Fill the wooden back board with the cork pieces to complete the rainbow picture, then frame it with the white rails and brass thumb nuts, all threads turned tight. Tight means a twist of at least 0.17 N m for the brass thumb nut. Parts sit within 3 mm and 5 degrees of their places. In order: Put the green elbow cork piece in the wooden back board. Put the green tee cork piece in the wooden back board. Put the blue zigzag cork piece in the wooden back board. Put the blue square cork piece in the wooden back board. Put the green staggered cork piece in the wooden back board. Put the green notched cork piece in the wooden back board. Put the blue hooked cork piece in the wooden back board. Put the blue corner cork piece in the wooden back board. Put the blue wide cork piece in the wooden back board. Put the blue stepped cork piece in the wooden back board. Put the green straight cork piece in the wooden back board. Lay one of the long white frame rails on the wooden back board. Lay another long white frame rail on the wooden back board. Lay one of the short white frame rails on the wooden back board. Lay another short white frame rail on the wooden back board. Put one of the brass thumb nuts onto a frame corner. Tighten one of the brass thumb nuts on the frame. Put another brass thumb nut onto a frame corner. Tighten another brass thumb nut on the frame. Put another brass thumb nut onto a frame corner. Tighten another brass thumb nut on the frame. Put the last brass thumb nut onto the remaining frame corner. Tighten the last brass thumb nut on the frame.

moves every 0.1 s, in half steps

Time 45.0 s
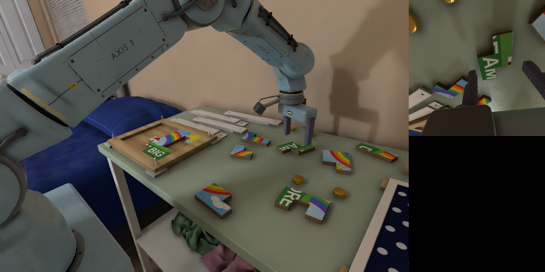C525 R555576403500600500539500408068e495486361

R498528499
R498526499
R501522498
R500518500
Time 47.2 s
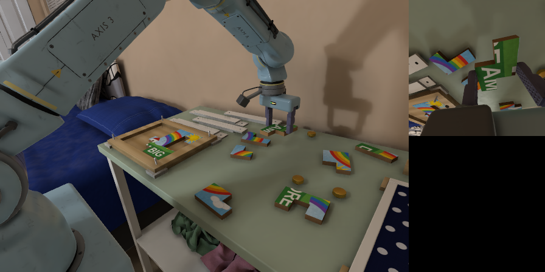C525 R542568403500600501558500418058e485471359

R373490511499444502500
R375498512497440501500
R373500511500436500500
R371500512500434500500
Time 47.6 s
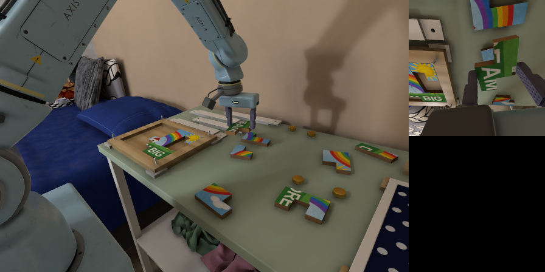C525 R510566406500600501590500457058e473460357

R373500511500432500500
R373500513500432500500
R373500511499434502500
R373500511499434502500
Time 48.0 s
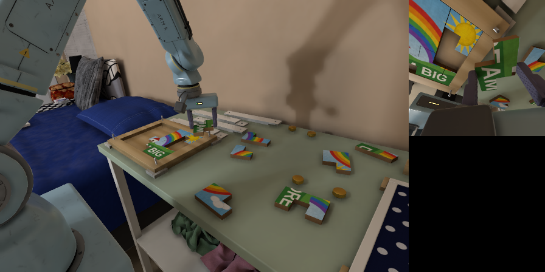C525 R485566408500600501600500501058e462454356

R373500511500436500500
R373500511500442500500
R375502512500448500500
R383506512500454500500
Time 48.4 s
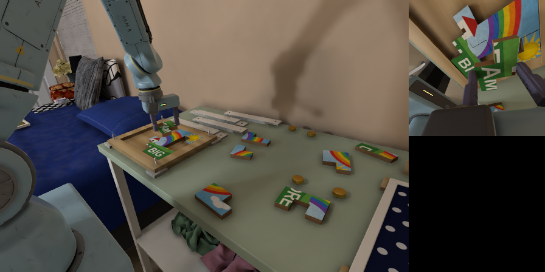C525 R457566410500600501589500546058e452451359

R395512510500460500500
R421528507499470502500
R452540504499480502500
R478542503500490500500
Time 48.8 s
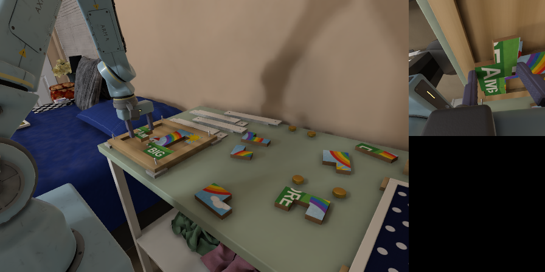C525 R436571412499600500572500570058e445453365

R494534500
R500518500500500500500
R502506501
hold
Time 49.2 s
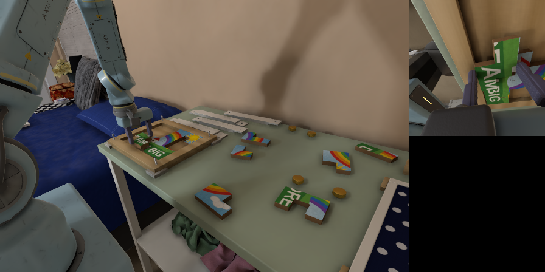C525 R435576412500600500571500571058e445456369

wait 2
R500502500
R501506498
R501510498
R500510500
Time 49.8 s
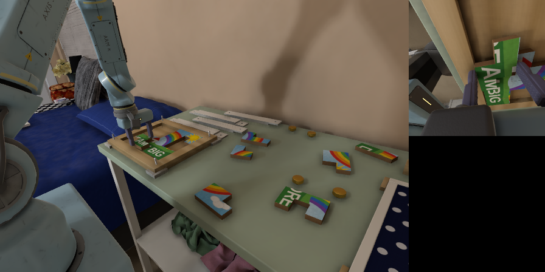C525 R435577412500600500571500571058e445456370

R500510500
R500510500
hold
R500502500
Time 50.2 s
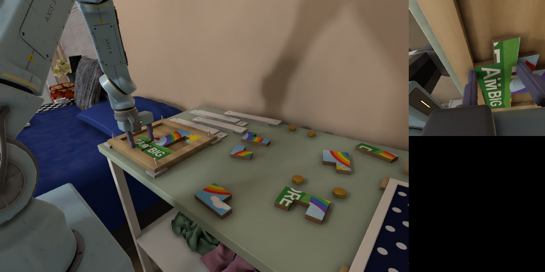C525 R435579412500600500571500571058e445457371

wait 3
R500500500500500500508
hold
R500500500500500500510
hold
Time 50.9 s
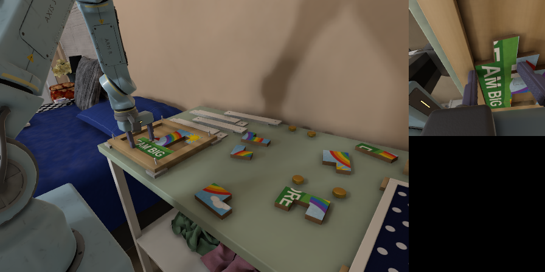C525 R435579412500600500571500571061e445457371

hold
R500498500
R500486500
R501468498
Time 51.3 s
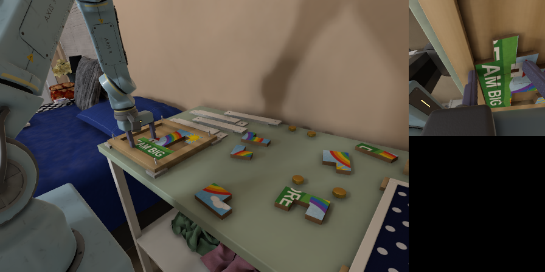C525 R435578412500600500571500571068e445457370

R515454488500500500468
R537448473500498500500
R564454457
R584470440
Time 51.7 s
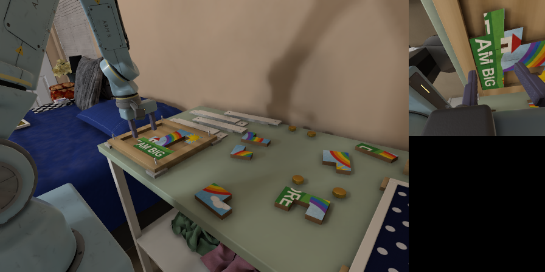C525 R443568407500600501570500571050e449450359

R598486430500498500500
R604496426500496500500
R604500426
R602500427500498500500
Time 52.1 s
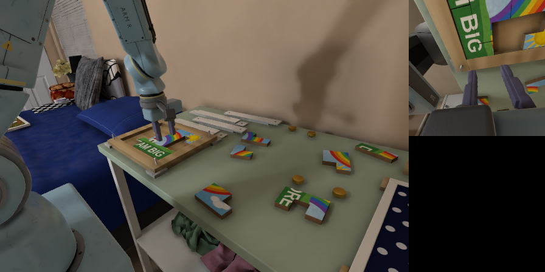C525 R466566391500600501569500573036e459446345

R601500429500496500500
R601500429
R603500428498496499500
R603500428
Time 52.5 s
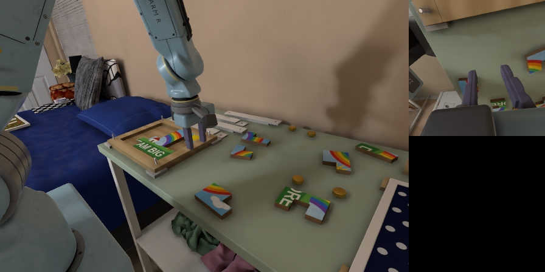C525 R489566375500600501567500574036e469447333

R603500430500498500500
R603500428500496500500
R603500428500496500500
R603500428
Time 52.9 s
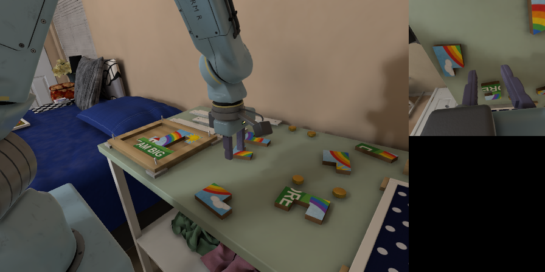C525 R512566359500600501565500576036e479450320

R603502428500498500500e546526442
R598506432500496500500e546530446
R589514438e545534456
R573526449
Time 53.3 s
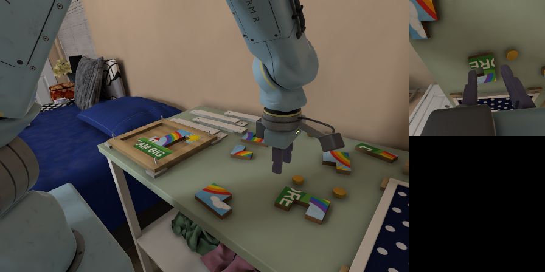C525 R533567344499600501564500577036e489456309

R550534465
R531538479501498498500
R513528492
R505512498
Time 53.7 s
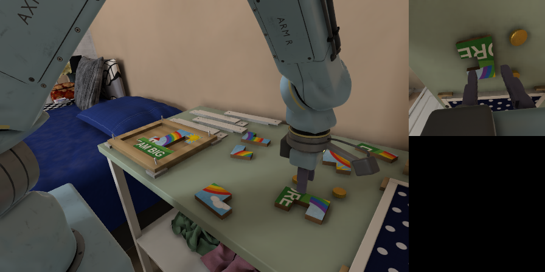C525 R541574339500600501563499578036e496462306

hold
R500500500
hold
R500506500
R500516500
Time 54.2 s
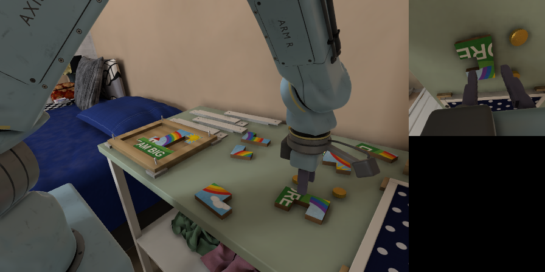C525 R541575339500600501563499578036e496463306

R500524500
R500528500
R500526500
R499520502
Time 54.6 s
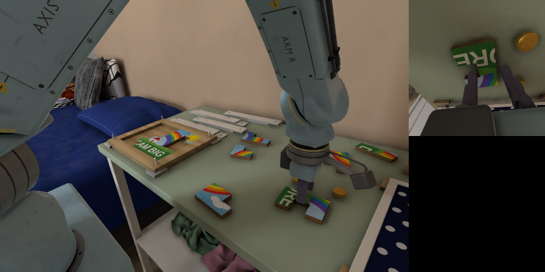C525 R541581339500600501563499578036e499466307

R499512502
R500508500
R500504500498500499486
hold
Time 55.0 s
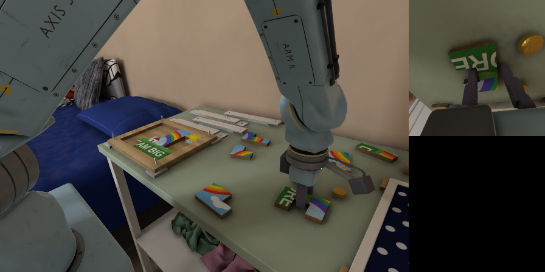C525 R541583339500600501563499578036e500467308

R502500501500500500500
hold
hold
R499500502500500500492
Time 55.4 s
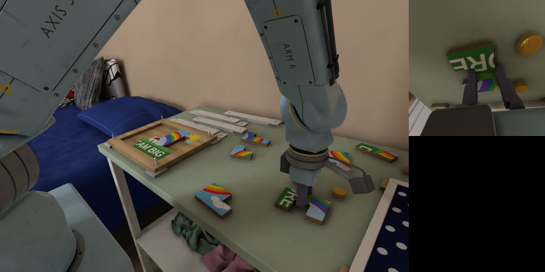C525 R542583339500600500563499578028e500467308

hold
R500500500
hold
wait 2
R500484500
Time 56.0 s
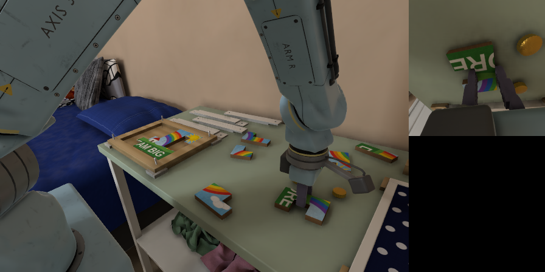C525 R542583339500600500563499578028e500467308

R497464501500498500500
R486446510500494500500
R472438524500488500500
R446442547500480500500
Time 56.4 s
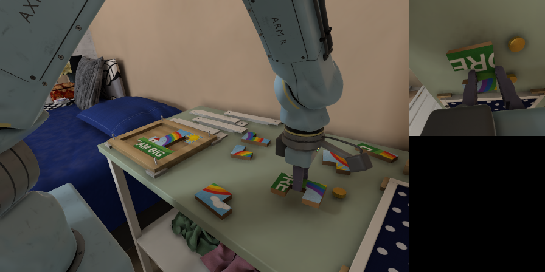C525 R539572342501600501559499581028e494460308

R424458565499476502500
R413476573499470502500
R408490576500468500500
R407496578500466500500
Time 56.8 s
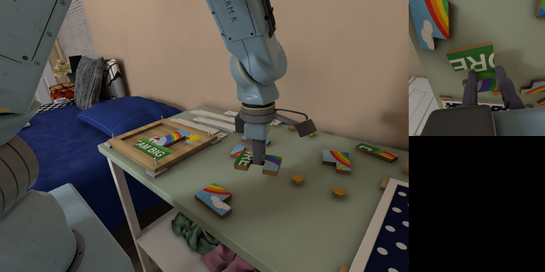C525 R520566357501600500540499592028e485453315

R407500578500462500500
R407500578500460500500
R407500578499460502500
R409500578501458503500
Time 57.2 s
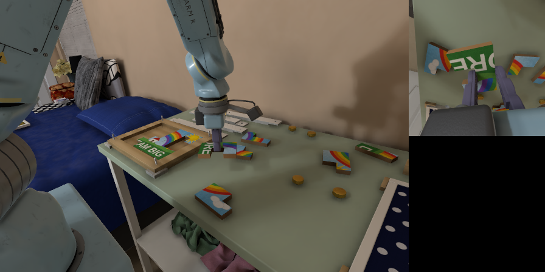C525 R499566374500600500511500599028e479451326

R407500578502458501500
R407500578500458500500
R407500580500456500500
R409500578500458500500
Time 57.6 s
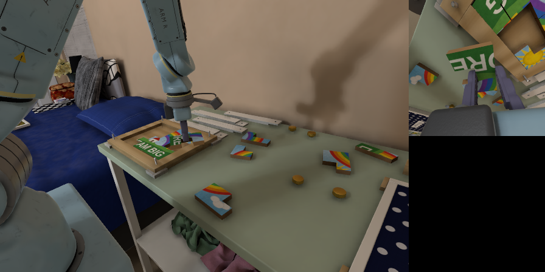C525 R478566392500600500478500598028e474452339

R409500578502460501500
R408500580502462501500
R407500578500464500500
R407500578500466500500
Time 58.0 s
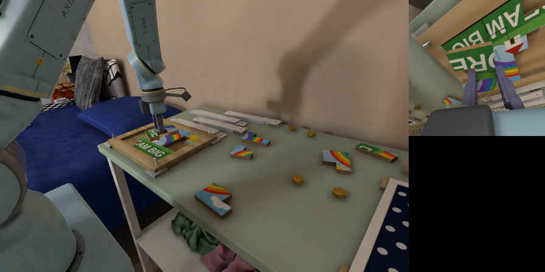C525 R460566407500600501454499589028e469455353

R410502577500468500500
R416506572500472500500
R425514563500478500500
R446530545502484501500
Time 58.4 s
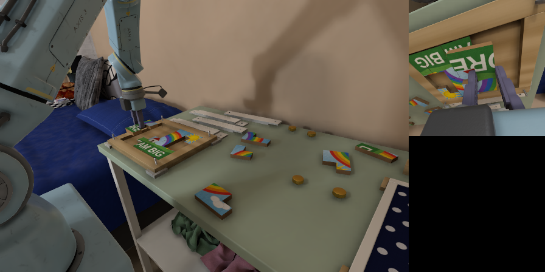C525 R440567423500600500435500576028e463462367

R469542527502490501500
R487540512500494500500
R497530503
R501516498
